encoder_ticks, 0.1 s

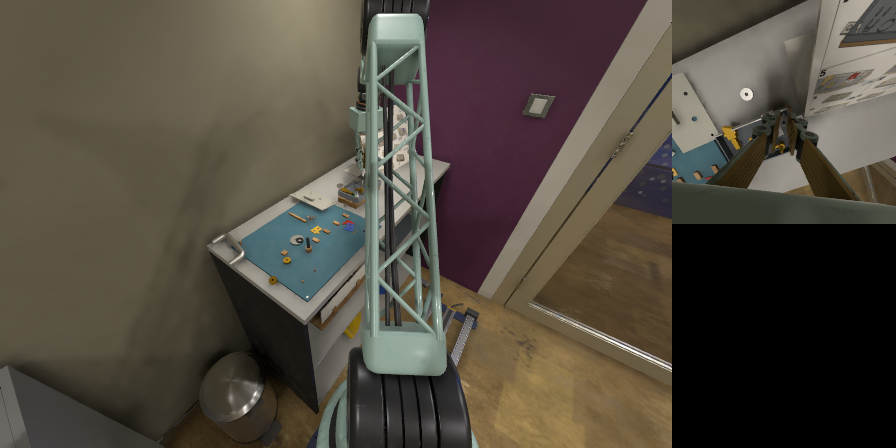R joints 56 47 70 0 62 -25, 566 -781 99, 0 0 -100, -51 -86 0, 15. Torso joints 46. Head -53 39. Camera 31 141 618, 46 -62 -63, -80 -60 0
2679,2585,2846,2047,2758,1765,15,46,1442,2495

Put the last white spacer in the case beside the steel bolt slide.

2680,2587,2852,2047,2750,1765,9,46,1443,2494
